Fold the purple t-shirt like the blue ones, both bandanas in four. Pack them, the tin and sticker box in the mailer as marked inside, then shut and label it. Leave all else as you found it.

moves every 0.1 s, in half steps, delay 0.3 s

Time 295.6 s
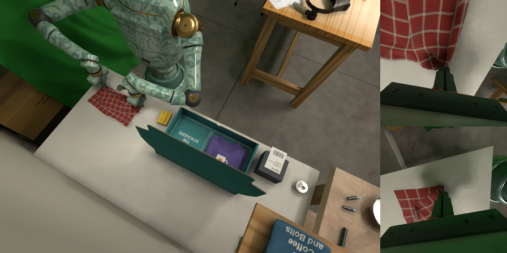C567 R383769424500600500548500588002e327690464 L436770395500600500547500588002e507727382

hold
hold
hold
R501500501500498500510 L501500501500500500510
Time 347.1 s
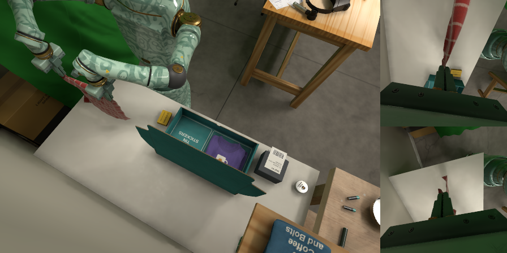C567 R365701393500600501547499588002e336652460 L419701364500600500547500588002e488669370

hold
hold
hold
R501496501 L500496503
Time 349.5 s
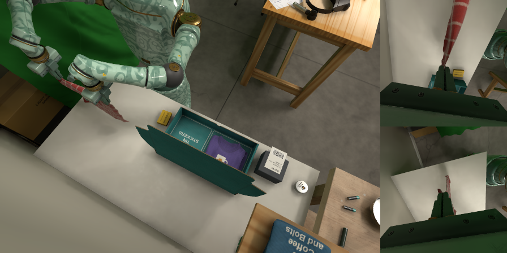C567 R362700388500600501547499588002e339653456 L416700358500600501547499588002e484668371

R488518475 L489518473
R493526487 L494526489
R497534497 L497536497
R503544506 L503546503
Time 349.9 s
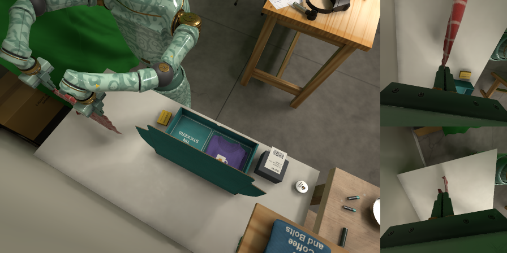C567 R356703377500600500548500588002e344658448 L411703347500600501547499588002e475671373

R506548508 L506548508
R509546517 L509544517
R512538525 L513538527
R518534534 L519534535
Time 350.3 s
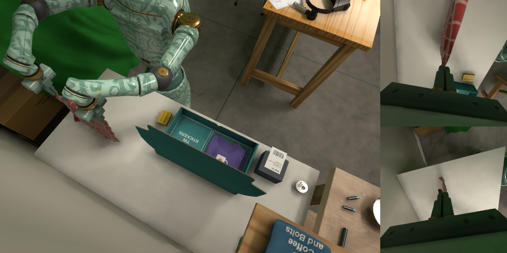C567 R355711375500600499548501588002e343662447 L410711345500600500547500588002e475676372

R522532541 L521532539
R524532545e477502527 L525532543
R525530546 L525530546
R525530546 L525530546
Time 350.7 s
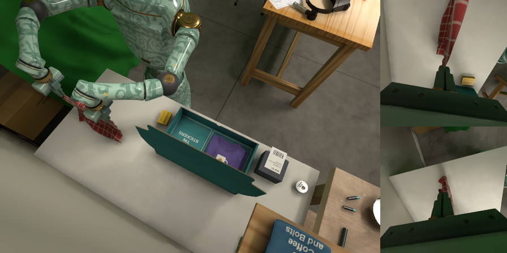C567 R358720380500600499548501588002e338666451 L413720350500600500547500588002e481683370

R524532545 L524532545e528526497
R522532541 L521532542e524528498
R521534539 L519534538
R519534538 L521534536
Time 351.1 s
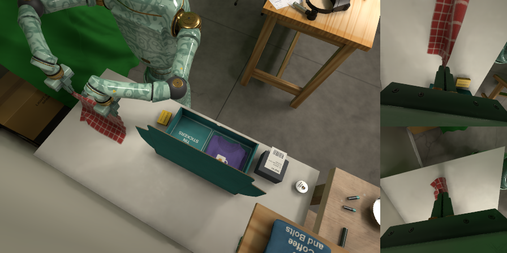C567 R363727390500600499548501588002e333667456 L418728360500600500547500588002e489687369

R519534535 L521534536
R521534536 L519534538
R519534538 L519534535
R519534535 L519534535
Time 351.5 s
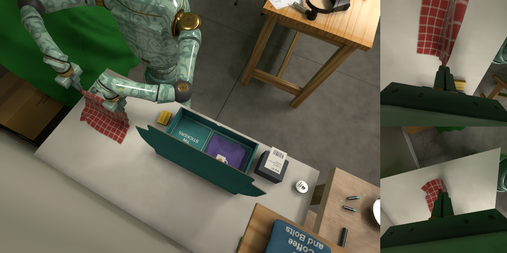C567 R367735398500600499548501588002e330671460 L423735369500600500547500588002e495693368

R519536535 L519534535
R521536536 L519536538
R519534538 L519536538
R519534538 L521534536e514530508
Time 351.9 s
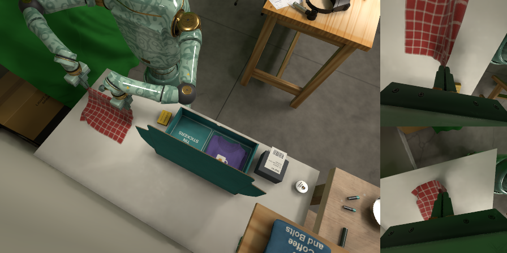C567 R372743406500600499548501588002e328674463 L427743376500600500547500588002e499698369

R519534535 L519534535
R519536535 L519534535
R518536536 L519534535
R519534538 L519536538
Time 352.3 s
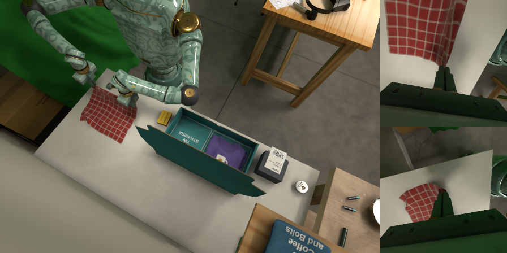C567 R376751414500600499548501588002e326678465 L431751384500600500547500588002e503704370

R521534536 L519536538
R521534536 L521534536
R521532536 L521532536
R521528536 L519530538
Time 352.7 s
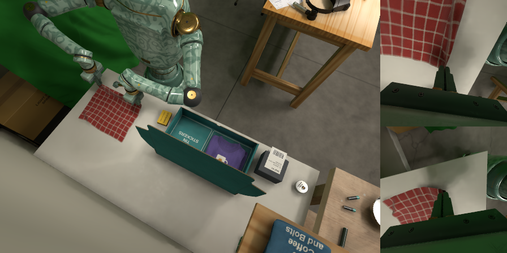C567 R380759422500600499548501588002e326683466 L435759392500600500547500588002e506710372

R519524535 L516528535
R515518528 L513522527
R509512520 L510514518
R504506510 L507506510
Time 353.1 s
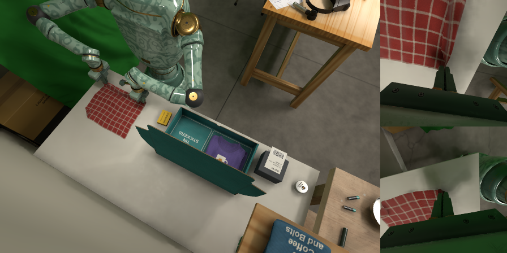C567 R384767430500600499548501588002e326688466 L440767400500600500547500588002e508715375

hold
hold
hold
hold
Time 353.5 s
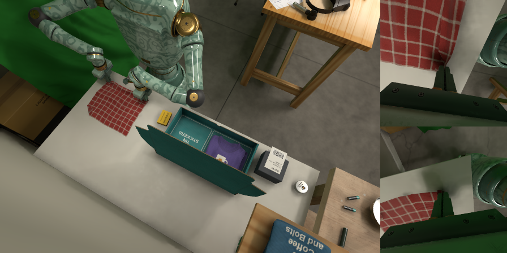C567 R386770434500600499548501588002e326691466 L442770404500600500547500588002e509717376

hold
R500500500 L500500500499500499500
Le499506504
R500500500
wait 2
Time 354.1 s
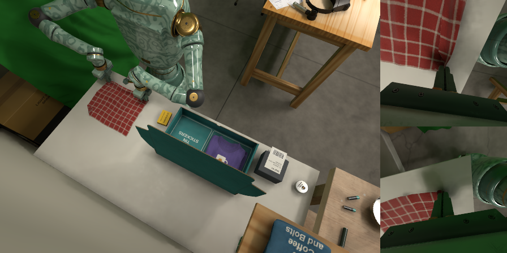C567 R386770434500600499548501588002e326691466 L442770404500600500547500588002e509717376

R500498500500500500510 L499500501
R500498500500498500506
hold
hold
R500500500500500500508
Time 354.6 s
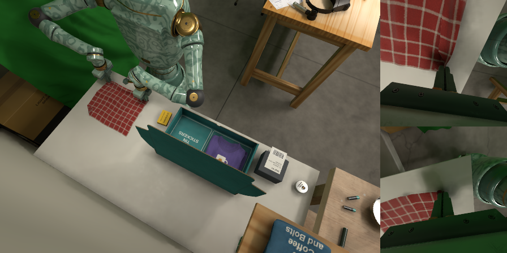C567 R386770434500600499548501588002e326691466 L442770404500600500547500588002e509718377

hold
R501498501
hold
hold
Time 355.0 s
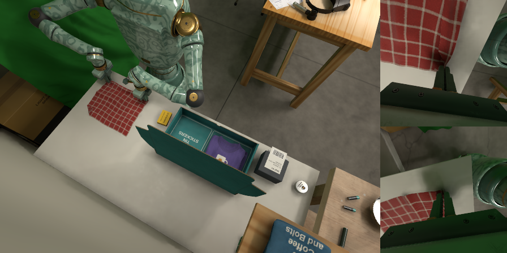C567 R386770434500600499547500588014e326691466 L442770404500600500547500588002e509718377

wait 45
R500500500500500500506
hold
hold
hold
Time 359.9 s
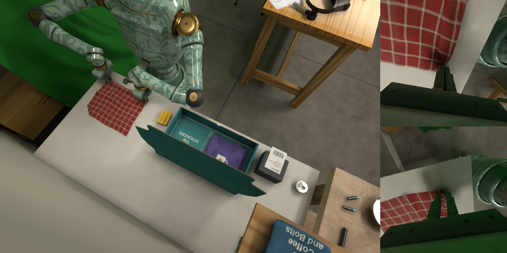C567 R386770434500600499547500588015e326691466 L442770404500600500547500588002e509718377

R499492501
R499482501
R499470501500500500503
R499460501
R497460500500498500500
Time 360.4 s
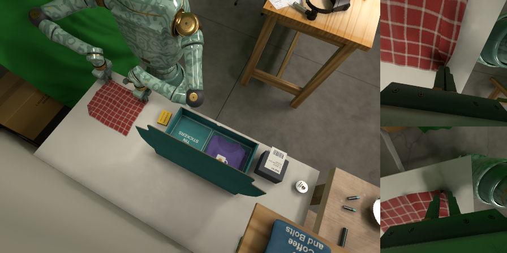C567 R386769434500600499547500588020e326690466 L442770404500600500547500588002e509718377

R497468494500492500497
R494474483500486500495
R489476471501484501500
R486480459501482501500
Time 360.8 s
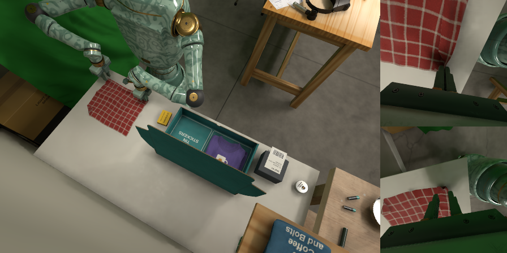C567 R386761434500600499546501589021e325684467 L442770404500600500547500588002e509718377

R485482449500482500500
R483484442500482500495
R482486438500482500500
R482490438500484500500
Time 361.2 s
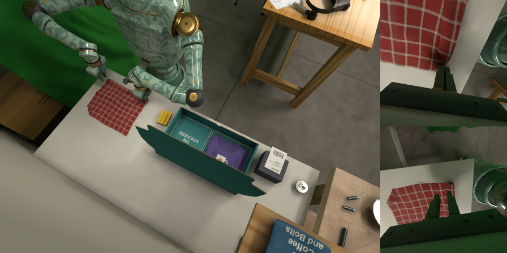C567 R384757428500600500535500594018e325681466 L442770404500600500547500588002e509718377

R482492441500484500500
R485494444500480500496
R487498449500478500500
R489502451497476500500
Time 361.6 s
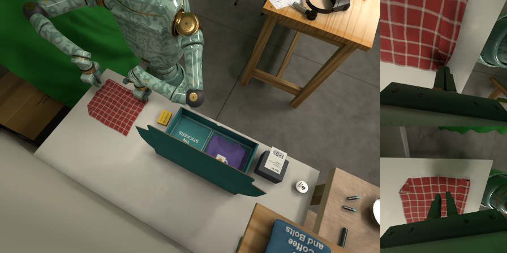C567 R379753413500600501521499598013e329681461 L442770404500600500547500588002e509718377

R490504452497474500500
R493506452500472500500
R495510453500470500500
R495512453499472501492
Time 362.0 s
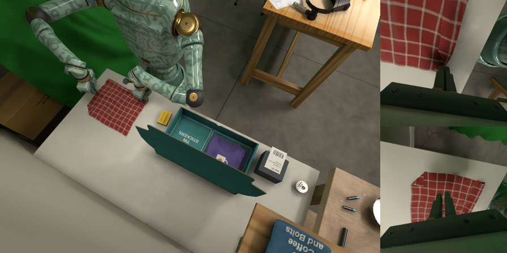C567 R376753401500600500503500600008e332683455 L442770404500600500547500588002e509718377

R495516456499474501500
R496514463497478500500
R498510473499484499500
R500506483500490500500
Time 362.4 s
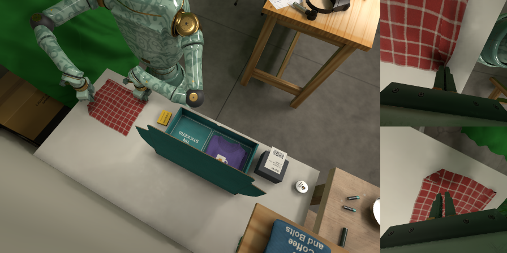C567 R375755392500600501484499599000e336686451 L442770404500600500547500588002e509718377

hold
hold
hold
hold
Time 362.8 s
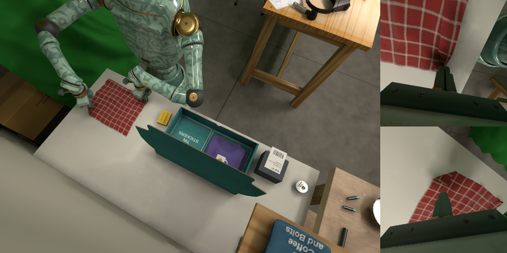C567 R375758385500600501471499596000e340690447 L442770404500600500547500588002e509718377

hold
R502504504
R503508508
R507516513
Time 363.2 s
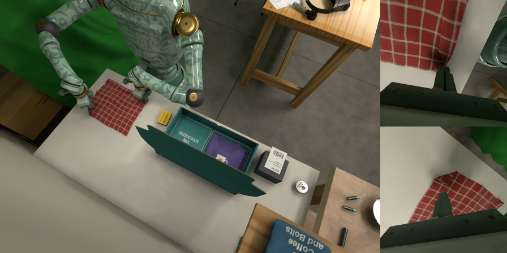C567 R375758385500600501471499596000e340690447 L442770404500600500547500588002e509718377

R507522515
R507526515497500500500
R509528514
R507530513
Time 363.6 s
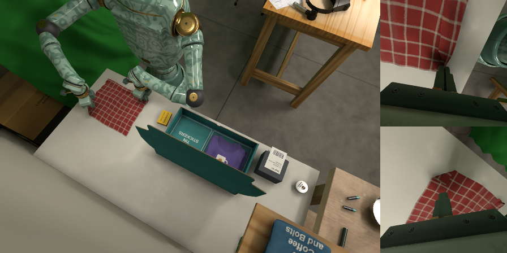C567 R376761387500600501471499596000e339691448 L442770404500600500547500588002e509718377

R506528508
R504520507
R504512504
hold
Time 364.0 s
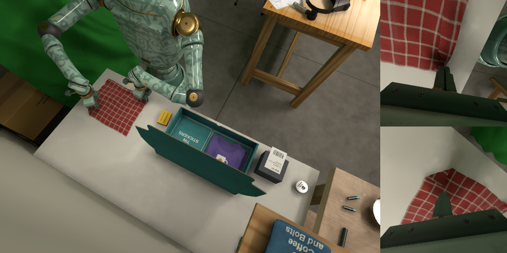C567 R377768390500600499471501596000e339696449 L442770404500600500547500588002e509718377

R500502500
R500500500
hold
hold
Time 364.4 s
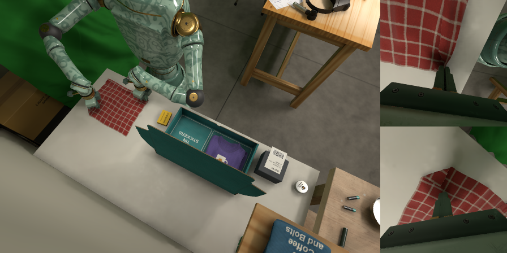C567 R378770390500600499471501596000e339697449 L442770404500600500547500588002e509718377

R501502501
R501504501
R500506500
R500506500
R501506501
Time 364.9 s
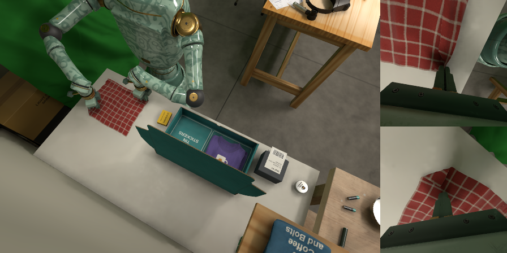C567 R378771390500600499471501596000e339697449 L442770404500600500547500588002e509718377

R501504501
R500498500
hold
hold
R501500501
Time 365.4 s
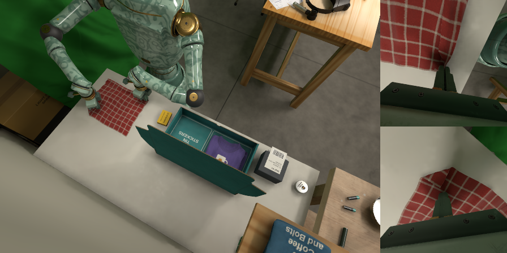C567 R378772390500600499471501596000e339698449 L442770404500600500547500588002e509718377

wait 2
R496500502
R490500499
R484500496
R479500493
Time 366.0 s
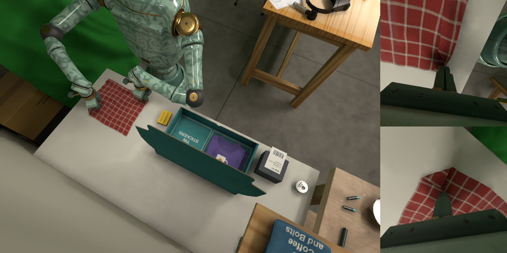C567 R378772390500600499471501596000e339698449 L442770404500600500547500588002e509718377

R476500493
R476500493
R474500492501500501500
R474500492
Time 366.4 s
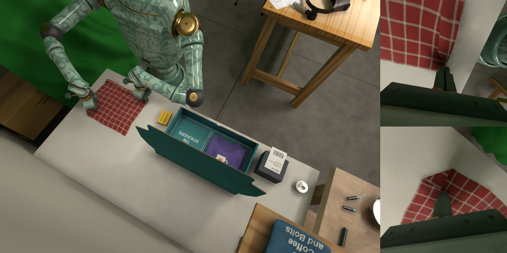C567 R374772389500600499471501596000e339698450 L442770404500600500547500588002e509718377

R474500492
R476500493
R476500493
R474500492
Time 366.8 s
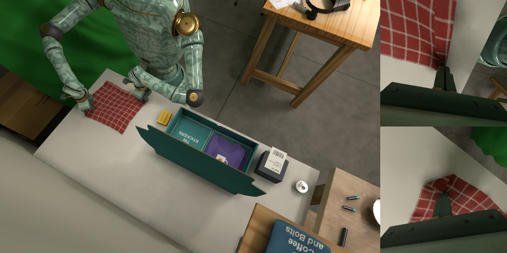C567 R369772387500600500471500596000e338698450 L442770404500600500547500588002e509718377

R474500492
R476500493
R476500493
R474500492
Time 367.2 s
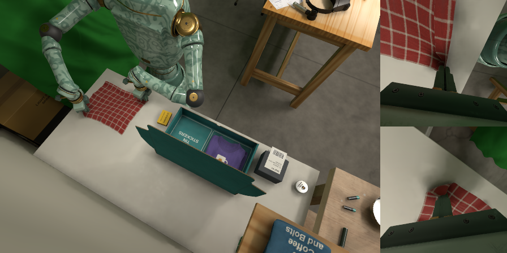C567 R363772385500600500471500596000e338698451 L442770404500600500547500588002e509718377

R476500493
R479500493
R481500493
R487500496
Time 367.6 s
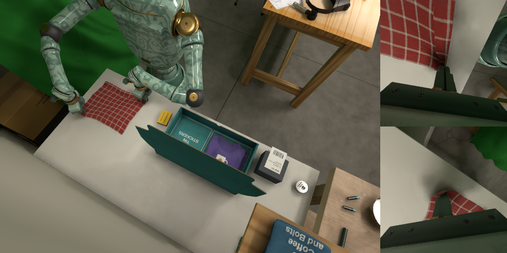C567 R358772384500600500471500596000e338699451 L442770404500600500547500588002e509718377

hold
hold
hold
R497500500
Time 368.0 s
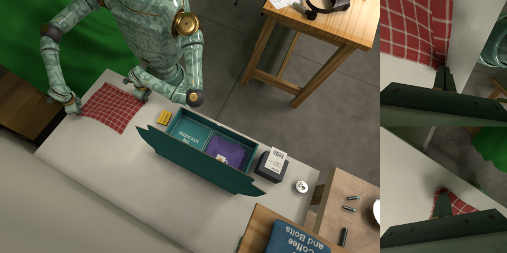C567 R354772382500600500471500596000e338699451 L442770404500600500547500588002e509718377

R493500499
R487500496
R486500495
R484500493
R483500495
R483498495
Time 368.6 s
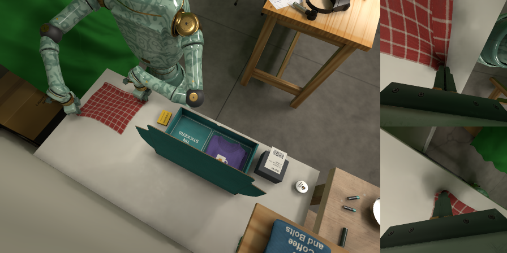C567 R352772382500600500471500596000e338699451 L442770404500600500547500588002e509718377

R483498495
R489500495
R493500496
hold
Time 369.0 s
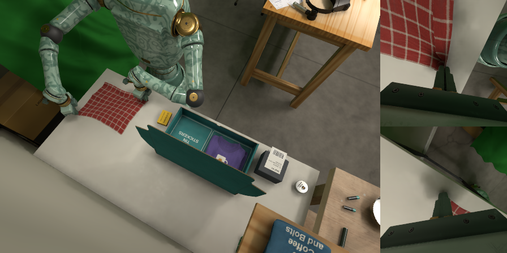C567 R349772381500600500471500596000e339699451 L442770404500600500547500588002e509718377

R499498501
hold
hold
R500490500500502500500 L500498500500500500510
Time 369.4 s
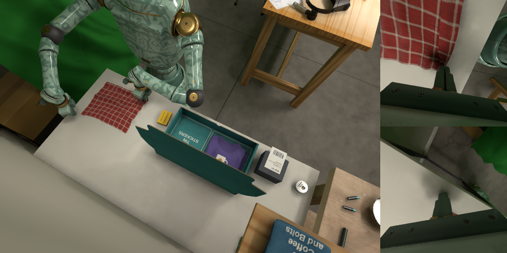C567 R347772380500600500471500596000e339699450 L442770404500600500547500588002e509718377

R500482500501504499510 L500498500500500500511
R501480501500506500507
R501482501500506500500 L501500501500500500507
R501482501500504500504
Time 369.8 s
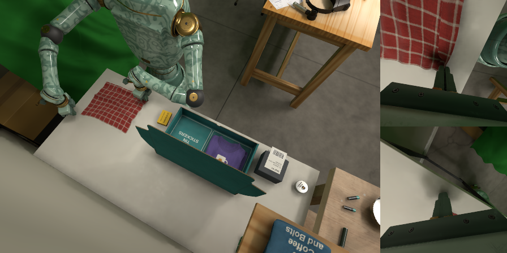C567 R347771380500600500472500596000e339699450 L442770404500600500547500588007e509718377

R500480500500504500505 L501498501
R503480503500508500500 L501492501
R509480505500512500505 L500486500500500500503
R514474511500518500500 L500480500
